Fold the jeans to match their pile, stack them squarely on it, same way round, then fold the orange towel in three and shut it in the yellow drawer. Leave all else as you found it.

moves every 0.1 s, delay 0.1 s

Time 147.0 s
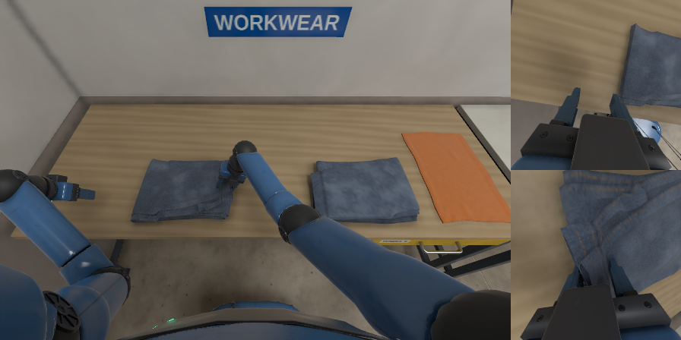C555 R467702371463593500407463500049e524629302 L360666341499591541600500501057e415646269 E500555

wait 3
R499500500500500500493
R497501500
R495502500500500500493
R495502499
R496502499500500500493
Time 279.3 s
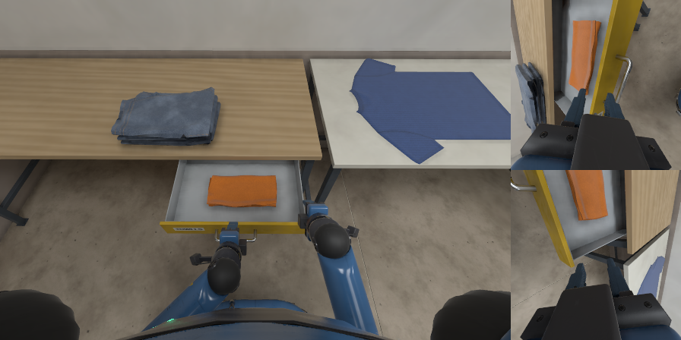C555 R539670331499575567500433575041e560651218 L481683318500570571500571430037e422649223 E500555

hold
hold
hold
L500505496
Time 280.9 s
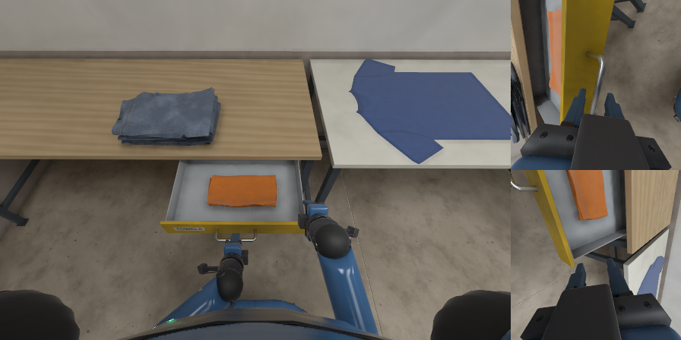C555 R539670331499574567500433574041e560651218 L481706318500571571500571429037e423650225 E500555

L500509509
L500504505
hold
hold
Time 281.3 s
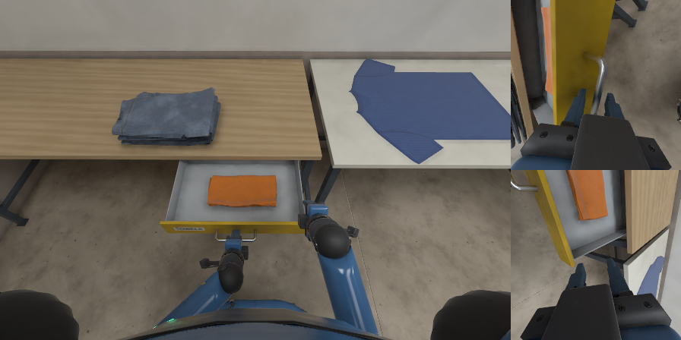C555 R539670331499574567500433574041e560651218 L481710323500571571500571429037e426651226 E500555

hold
L500500500500500500463
hold
hold
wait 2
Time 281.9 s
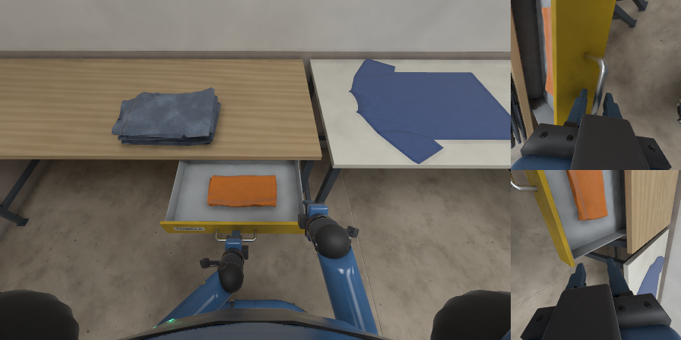C555 R539670331499574567500433574041e560651218 L481710323500571570500570429024e426651226 E500555

hold
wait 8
L500500502
L500500506
L500500512
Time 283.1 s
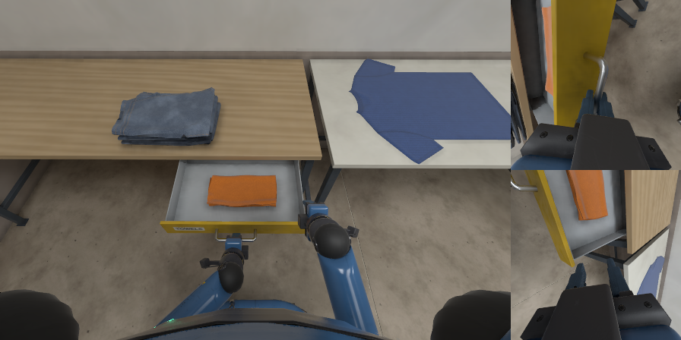C555 R539670331499574567500433574041e560651218 L481710323500571570501570429012e426651226 E500555

L500500517
L500500520
L500500521
L500499521
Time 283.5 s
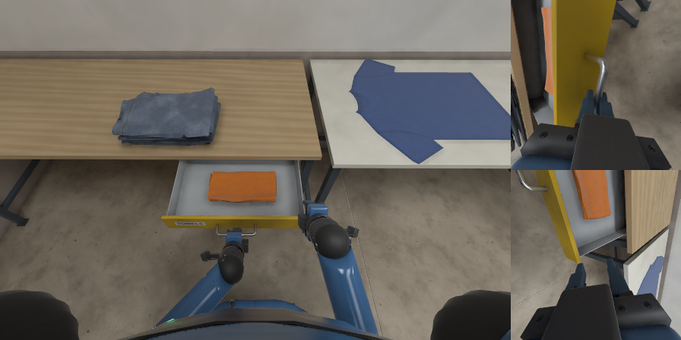C555 R539670331499574567500433574041e560651219 L481710329500571570501570429012e431652228 E500555

L500499521
L500499521
L500499521
L500499521
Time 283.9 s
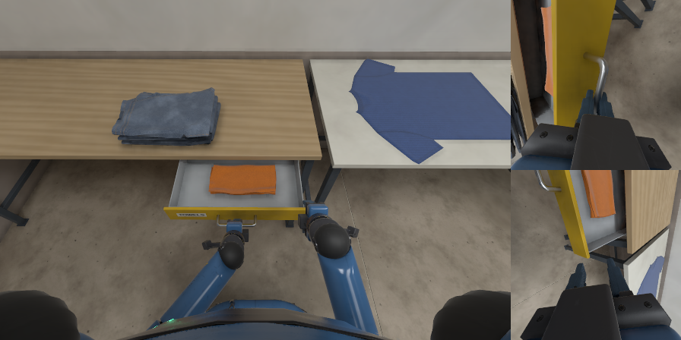C555 R539670331499574567500433574041e560651219 L481710338500571570501570429012e436654232 E500555

L500499521
L500499520
L500499520
L500499520
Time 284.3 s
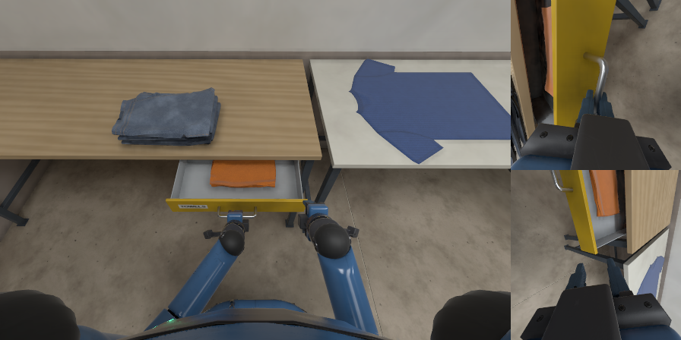C555 R539670331499574567500433574041e560651219 L481710347500571570501570429012e441655239 E500555

L500499520
L500499520
L500499520
L500499520
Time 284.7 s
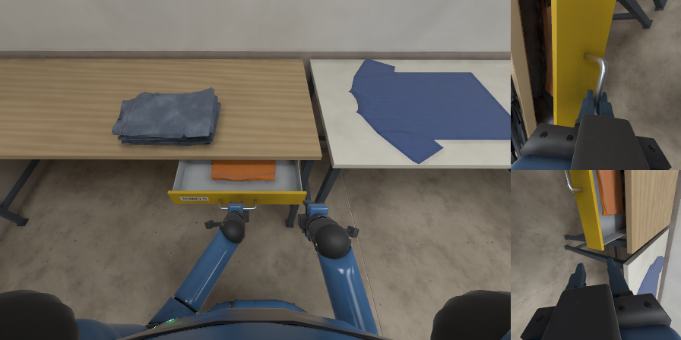C555 R539670331499574567500433574041e560651219 L481710355500571570501570429012e444655244 E500555

L500499520
L500499520
L500499520
L500499520
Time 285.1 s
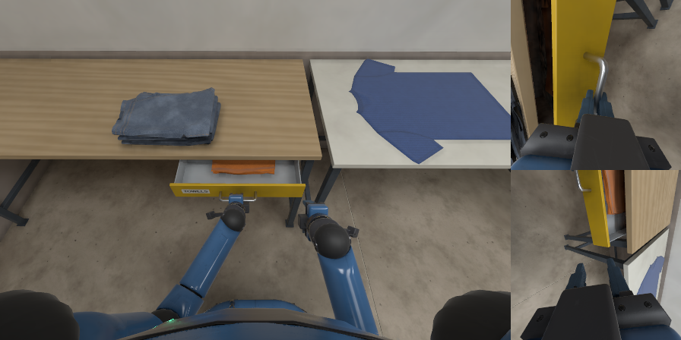C555 R539670331499574567500433574041e560651219 L481710364500571570501570429012e448654252 E500555

L500499520
L500499520
L500499520
L500499520
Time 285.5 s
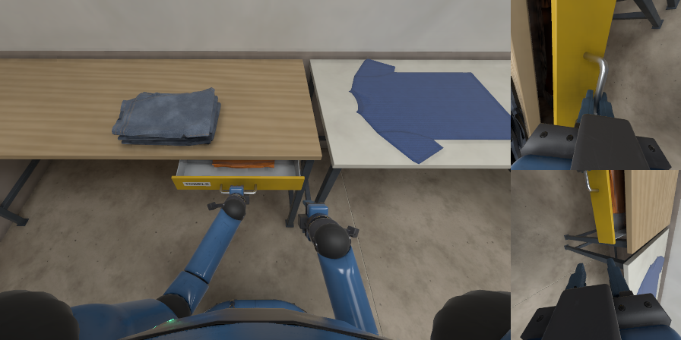C555 R539670331499574567500433574041e560651219 L481710372500571570501570429012e450654258 E500555

L500499519
L500499519
L500499520
L500499520
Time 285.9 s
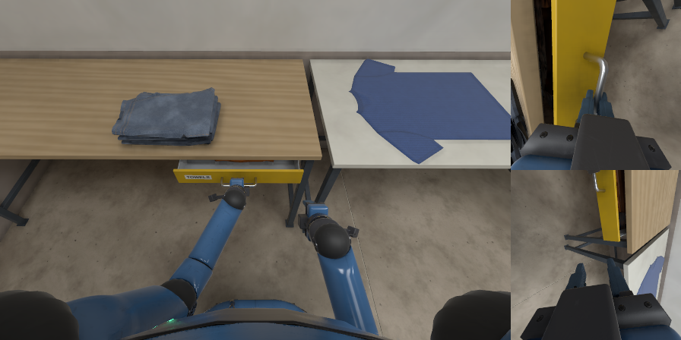C555 R539670331499574567500433574041e560651219 L481710381500571570501570429012e453651268 E500555

L500499519
L500499517
L499499513
L499499508
